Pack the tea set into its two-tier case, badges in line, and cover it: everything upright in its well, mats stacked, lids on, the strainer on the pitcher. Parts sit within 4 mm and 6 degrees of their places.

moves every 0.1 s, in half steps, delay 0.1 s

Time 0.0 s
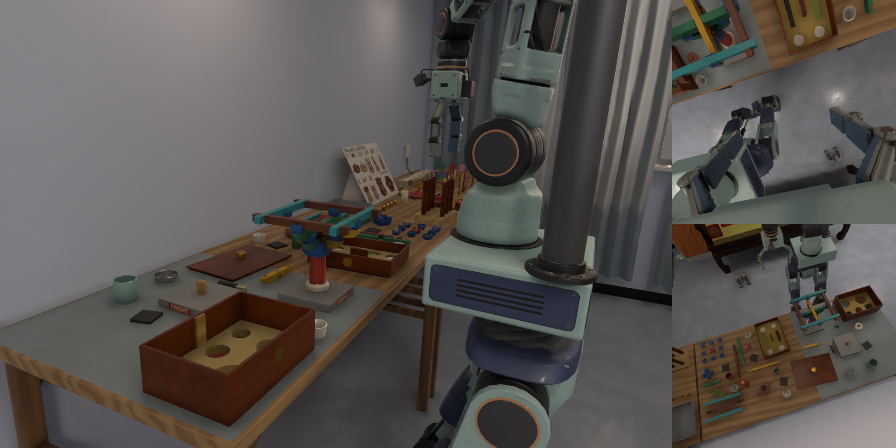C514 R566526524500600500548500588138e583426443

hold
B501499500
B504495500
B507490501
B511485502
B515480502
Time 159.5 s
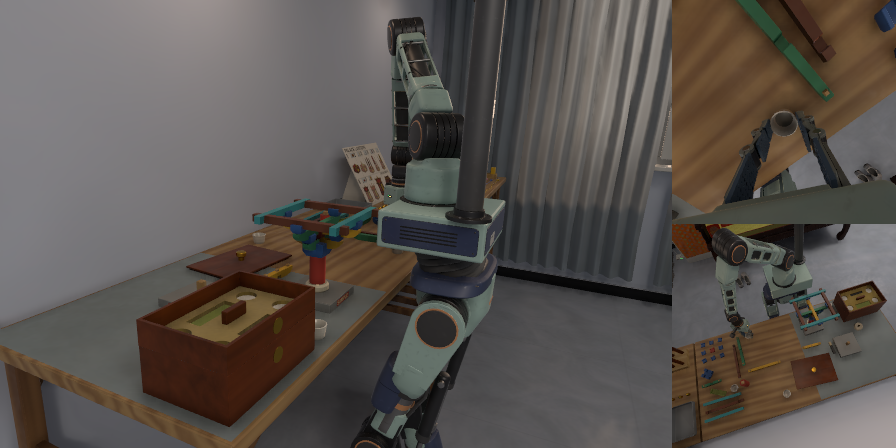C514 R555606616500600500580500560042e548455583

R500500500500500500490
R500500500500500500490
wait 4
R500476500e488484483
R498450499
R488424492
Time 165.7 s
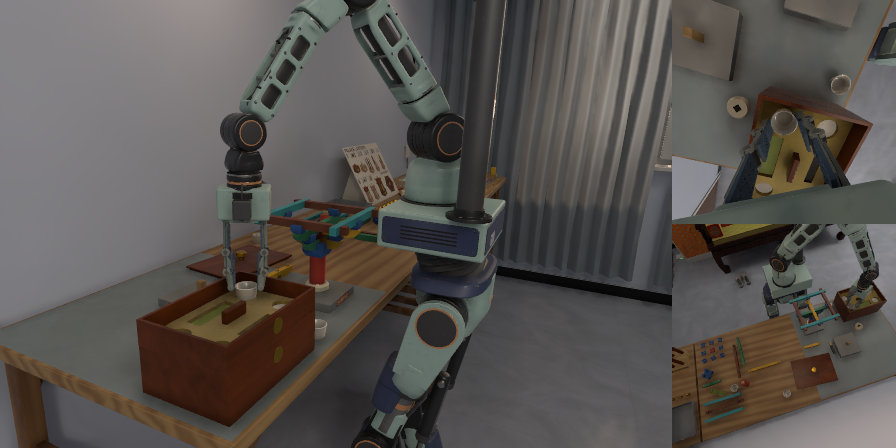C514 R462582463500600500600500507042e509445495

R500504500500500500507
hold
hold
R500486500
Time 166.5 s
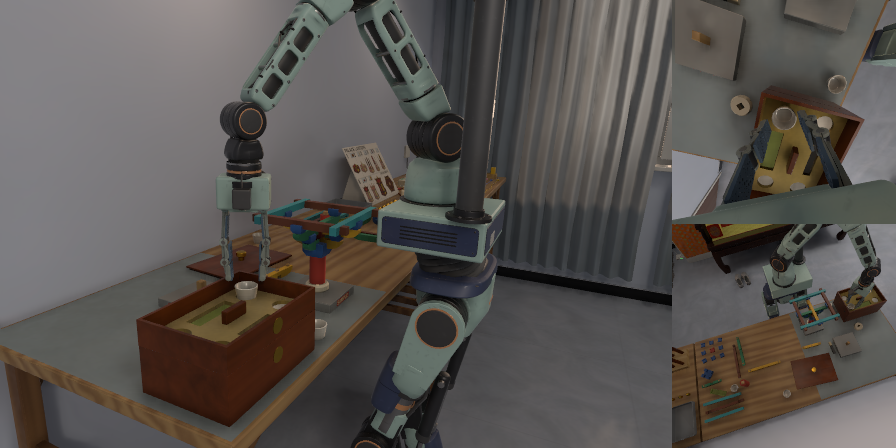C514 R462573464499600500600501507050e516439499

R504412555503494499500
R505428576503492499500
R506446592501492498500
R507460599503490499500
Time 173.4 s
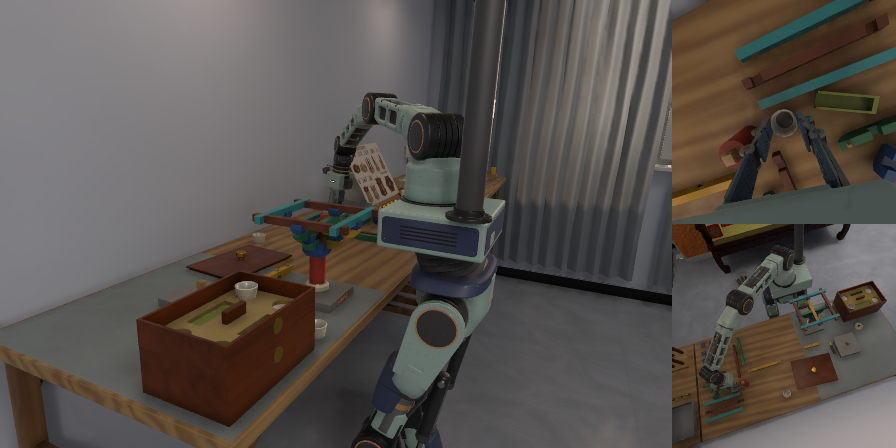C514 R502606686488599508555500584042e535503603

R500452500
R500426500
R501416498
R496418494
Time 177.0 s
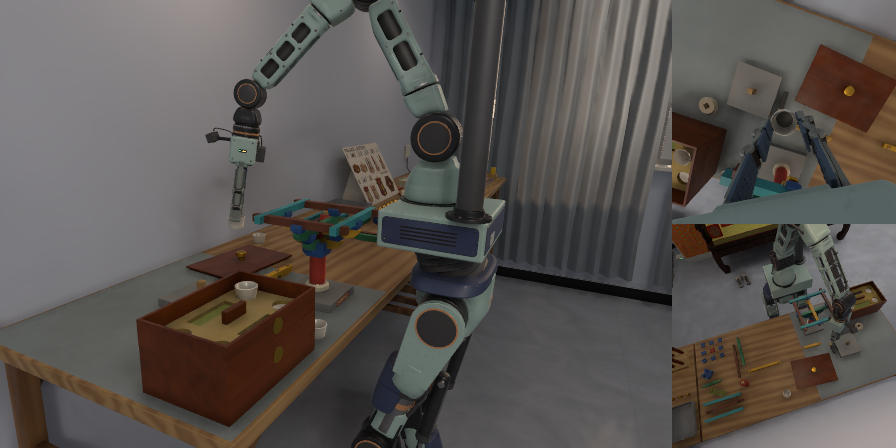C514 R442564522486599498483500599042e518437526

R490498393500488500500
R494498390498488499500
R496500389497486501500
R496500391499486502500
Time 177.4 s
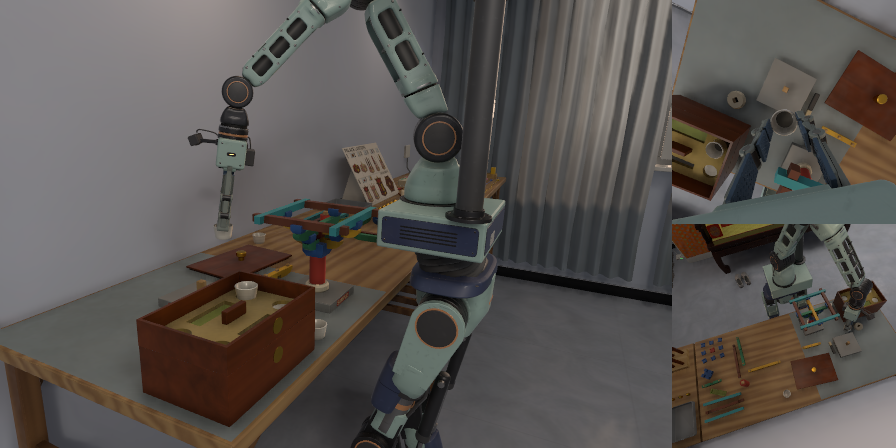C514 R440564501487599497475500597042e515438518

R497500392500486500500
R500500391500486500500
R502502392497486501500
R503502390497486501500
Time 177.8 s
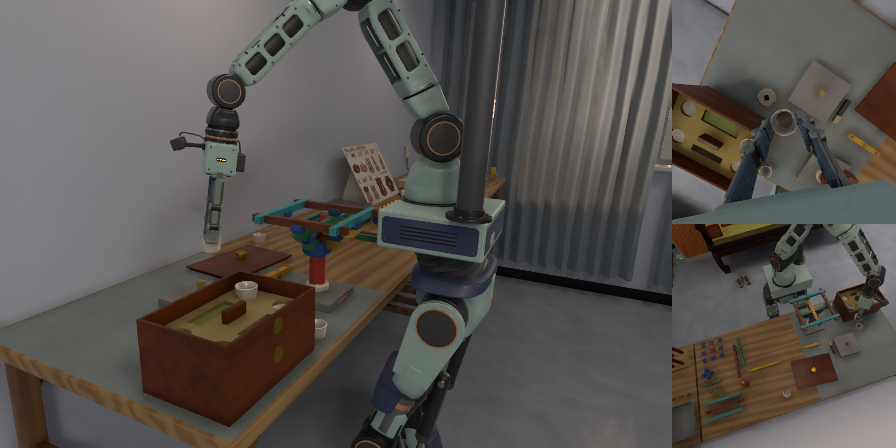C514 R440564478487599496465499594042e511440509

R503504390500486500500
R502504392500488500500
R504506391500488500500
R506508392497486501500
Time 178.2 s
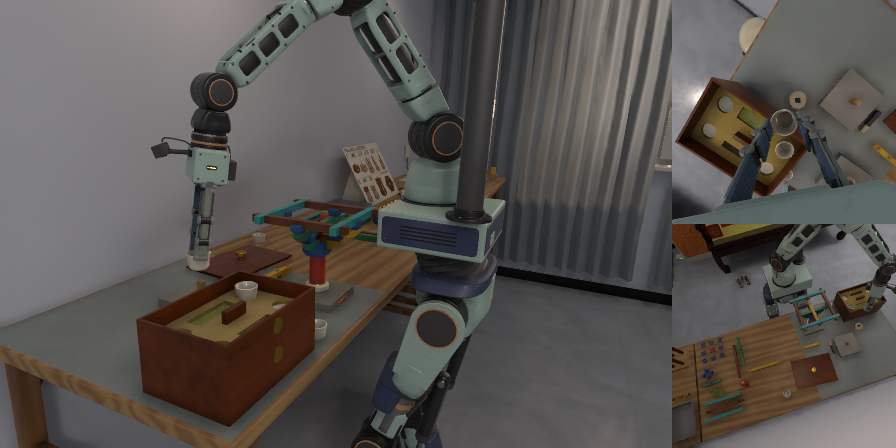C514 R441565451488599495455499589042e507445499

R506512392497486501500
R506516396499488502500
R505520407499490502500
R504530428497492501500
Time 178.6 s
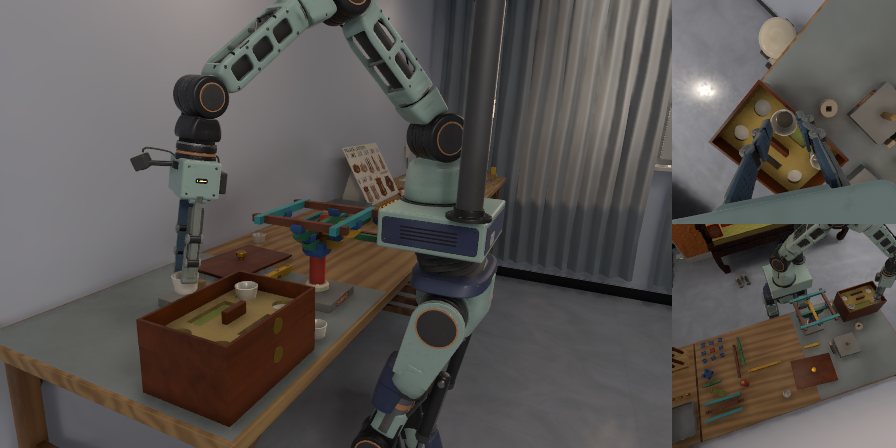C514 R443569428488599493447499585042e503453487

R501538456498494499500
R501540480
R501536494
R500520500499500502500
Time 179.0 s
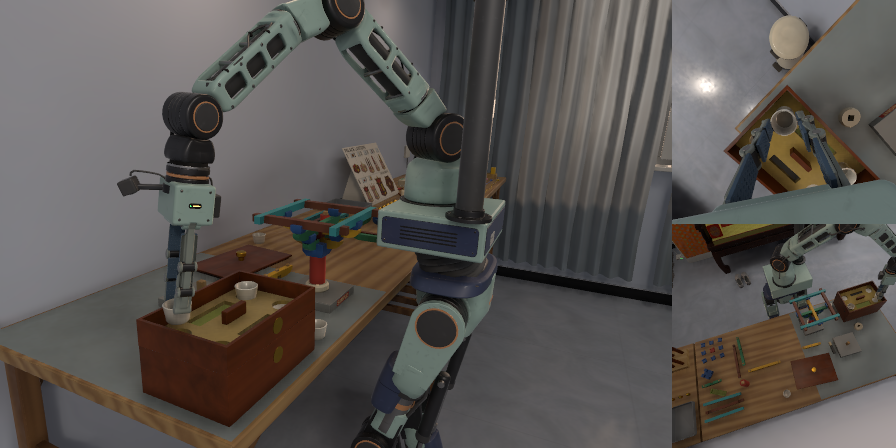C514 R443576423489599493445500583042e500458483

hold
hold
R499508502
R497518501501500498500
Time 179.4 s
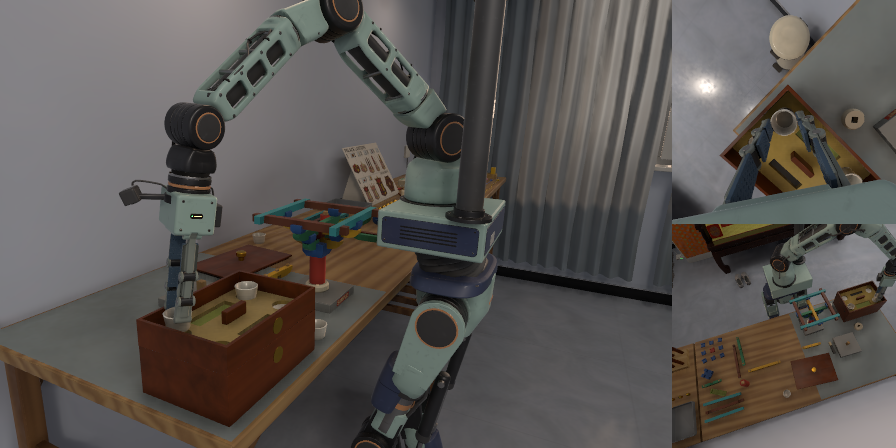C514 R443578423488599492445500583042e500459482

R498518499
R498512499
R500510500
R500512500
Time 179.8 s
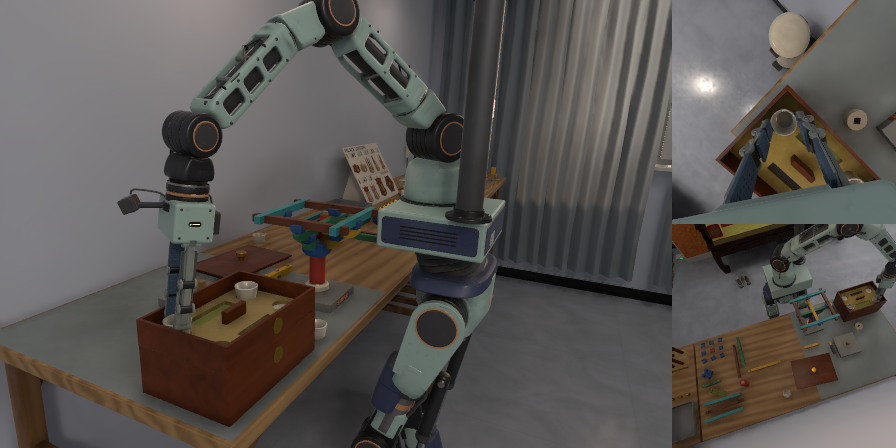C514 R443581422489599493445500583042e498461481

R500510500
hold
hold
R500506500503500499510
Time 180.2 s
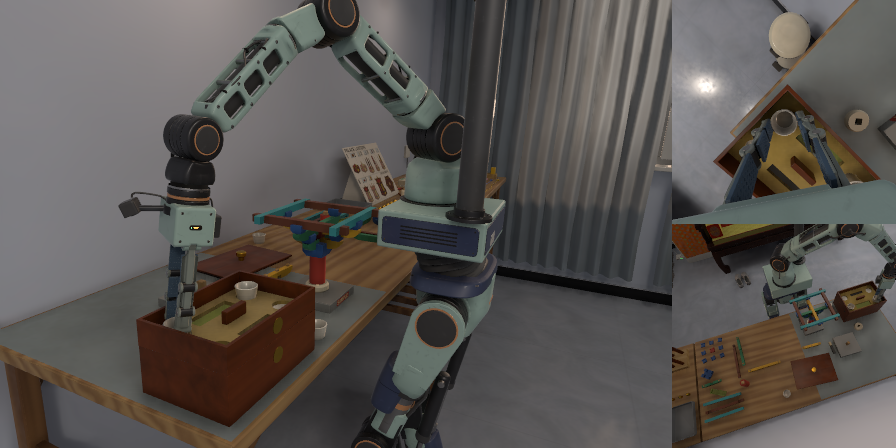C514 R443582422489599492445500583042e498461481

R500506500503500499507
R500504500500500500500
hold
R500484500
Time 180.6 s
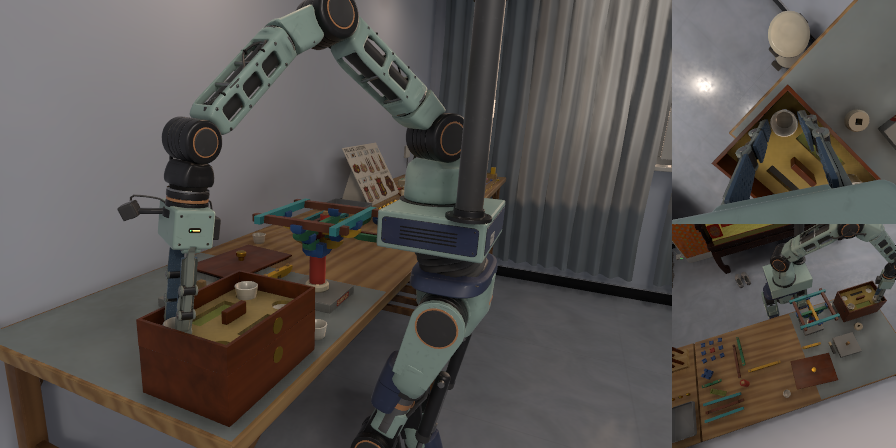C514 R443582423489599493445500583050e498462481

R500464500
R498450508
R498450521
R496462545
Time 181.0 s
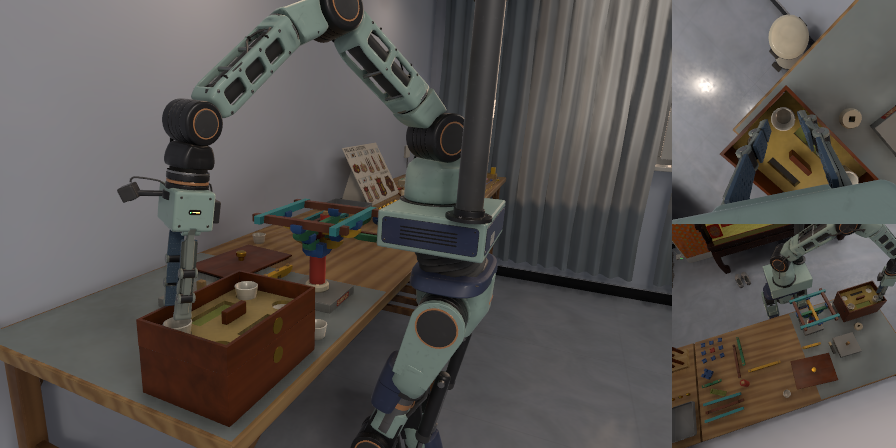C514 R442572426488599493445500583050e501457484

R493476570501500498500
R486490591
R486498602502502496500
R487502607502502496503
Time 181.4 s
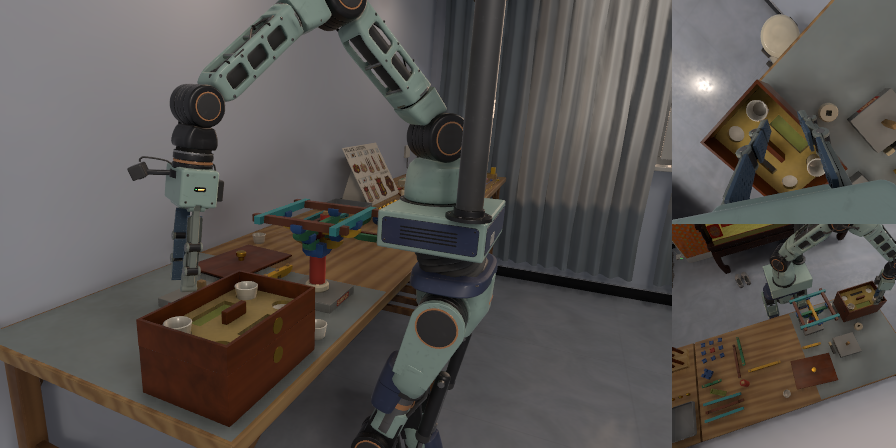C514 R440570443490599493445500584050e502451495

R487504607
R488506606503500499500
R487508607504500497500
R488510606504500497505
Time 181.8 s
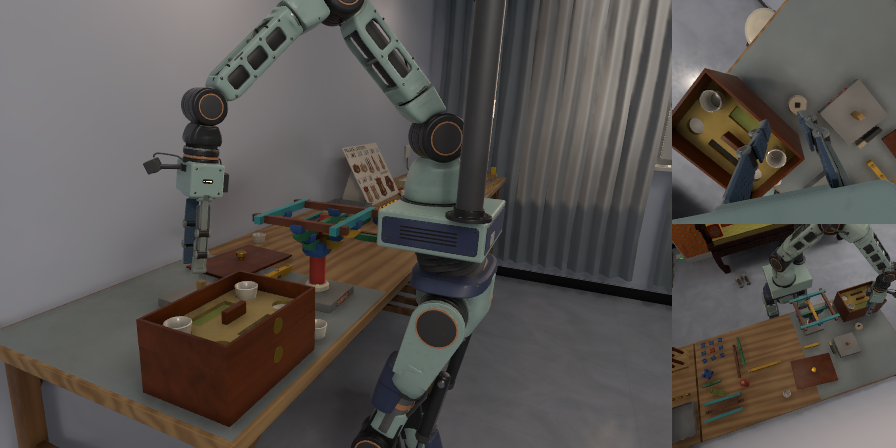C514 R437572466491599494445500584053e502447507

R488510606
R490512607501502498500
R493512606501502498500
R492514607503502499504
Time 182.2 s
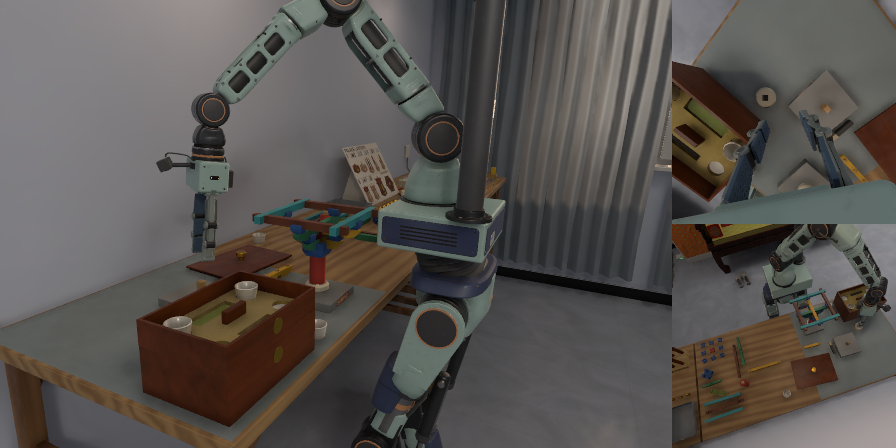C514 R435574489492600495446500584055e502447518

R493512606503500499500
R495514605502500496500
R495516606
R495516606503502499503
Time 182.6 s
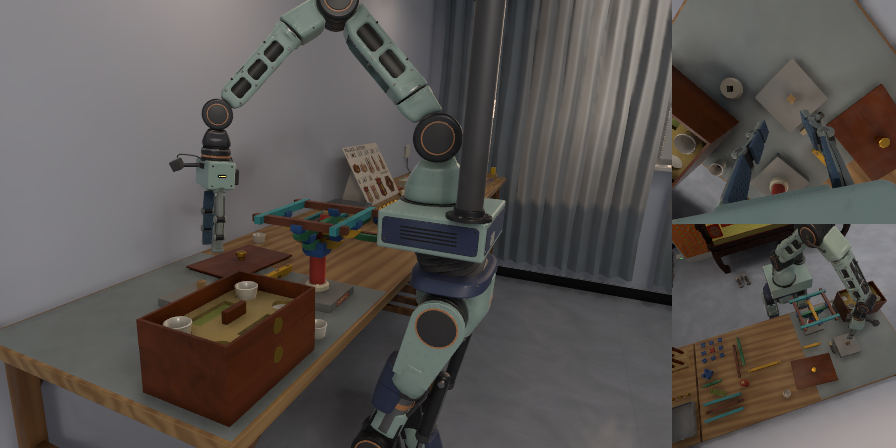C514 R434577512494600496446500584059e502448529

R496514607503502499500
R497514606
R497516606503500499500
R499516606504500497503
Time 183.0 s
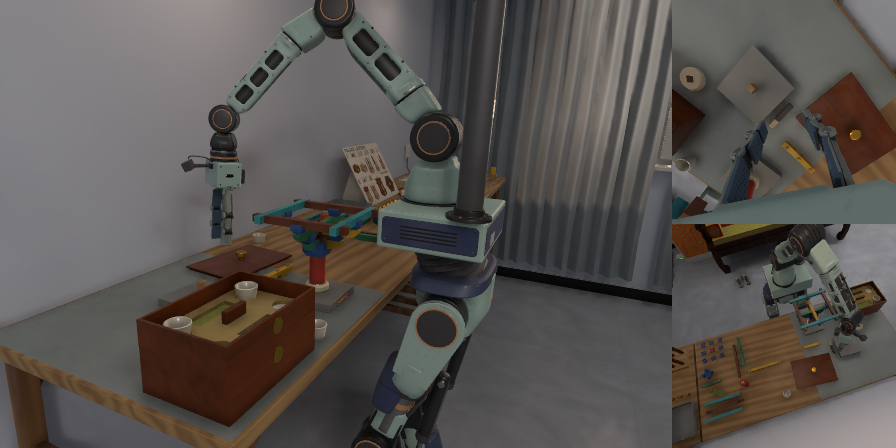C514 R433580536495600497447500585062e502451540

R502516606
R503516608501502498500
R504518606
R503516604503502499503
